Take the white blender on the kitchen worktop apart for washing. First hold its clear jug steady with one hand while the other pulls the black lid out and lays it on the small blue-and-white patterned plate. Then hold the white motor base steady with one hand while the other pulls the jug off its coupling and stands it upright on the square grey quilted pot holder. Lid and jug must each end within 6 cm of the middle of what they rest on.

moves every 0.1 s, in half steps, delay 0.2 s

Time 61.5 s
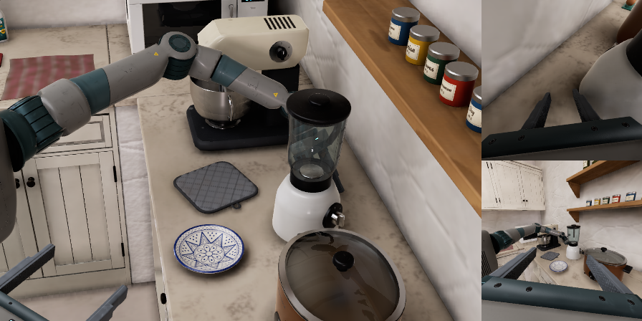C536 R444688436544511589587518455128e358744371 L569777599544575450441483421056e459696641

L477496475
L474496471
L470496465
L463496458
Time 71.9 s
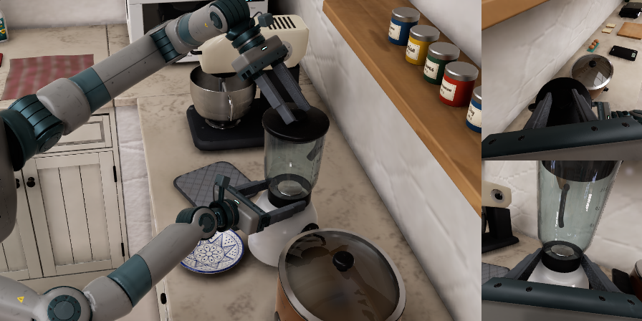C536 R533742557576517563564500423098e422736453 L535689557558569457440500420051e455688644

R496498500500500500493 L498500500500500500490
R496498500500500500504
hold
R496498498 L498500498
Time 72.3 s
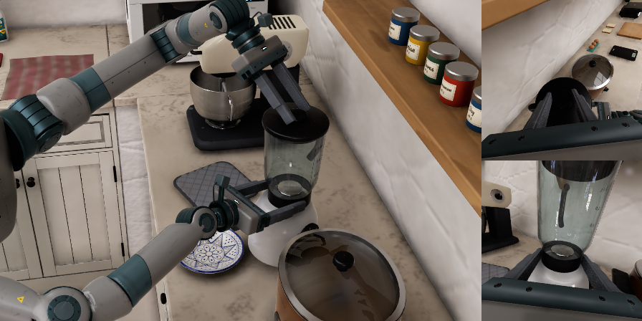C536 R533742557576517562563500423098e422737453 L535689557558569457440500420051e455688644

R493498495 L495500495
R489498491 L491500491e505502495
R484498488 L488500485e509504493
R484498484 L486500484e507500493
R484498486 L486500484
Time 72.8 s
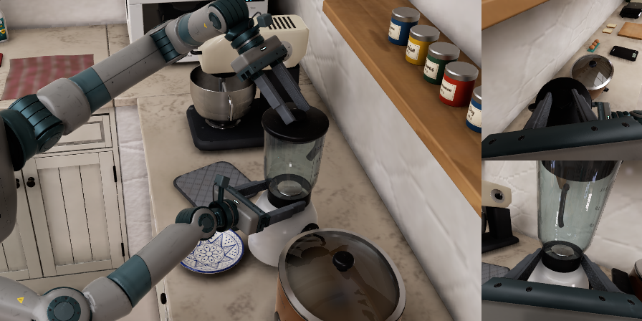C536 R532742556576517562563500423098e422737452 L535689556558569457441500419051e455688644

R486498488 L488500487
R489500493 L491500491
R492502497 L493498495
R494504499 L496494497
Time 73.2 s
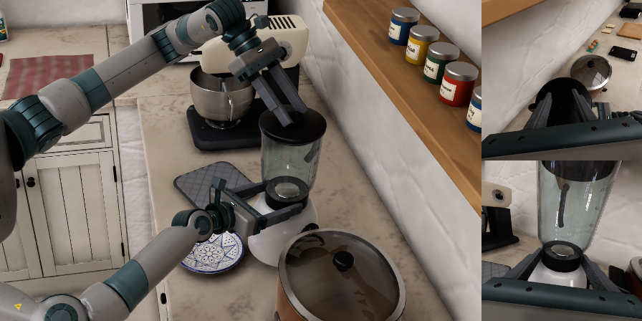C536 R531742554576517562563500423098e421739450 L533689554558569457441500419051e456688643

L496488497
L496482497
L496470497
L496456497
